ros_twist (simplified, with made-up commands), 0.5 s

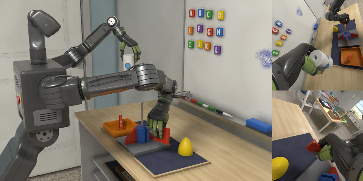R 468 -215 111, -6 -4 -100, -82 -57 7, 3, tips 16 36 124, 22 54 126, 4 53 125, -13 50 122, -28 51 110. L 538 245 369, 0 0 -100, -58 82 0, 59, tips 15 -11 124, 21 -86 125, 4 -83 125, -13 -79 121, -28 -81 109. Base. Camera -184 -1321 643, 42 87 -25, 90 -44 -1

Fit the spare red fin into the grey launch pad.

right_twist: {linear: {x: -0.006, y: 0.069, z: 0.043}, angular: {x: 0.01, y: 0.00, z: 1.99}}
right_gripper: {position: 0.000}
right_thumb: {thumb_x: 0.000, thumb_y: 0.000, thumb_z: 0.000}
right_index: {index_x: 0.000, index_y: 0.000, index_z: 0.000}
right_middle: {middle_x: 0.000, middle_y: 0.000, middle_z: 0.000}
right_ring: {ring_x: 0.000, ring_y: 0.000, ring_z: 0.000}
right_little: {little_x: 0.000, little_y: 0.000, little_z: 0.000}
left_twist: {linear: {x: 0.000, y: 0.000, z: 0.000}, angular: {x: 0.00, y: 0.00, z: 0.00}}
left_gripper: {position: 0.044}
left_thumb: {thumb_x: 0.000, thumb_y: 0.000, thumb_z: 0.000}
left_index: {index_x: 0.000, index_y: 0.000, index_z: 0.000}
left_middle: {middle_x: 0.000, middle_y: 0.000, middle_z: 0.000}
left_ring: {ring_x: 0.000, ring_y: 0.000, ring_z: 0.000}
left_little: {little_x: 0.000, little_y: 0.000, little_z: 0.000}
cmd_vel: {linear: {x: 0.000, y: 0.000}, angular: {z: 0.000}}
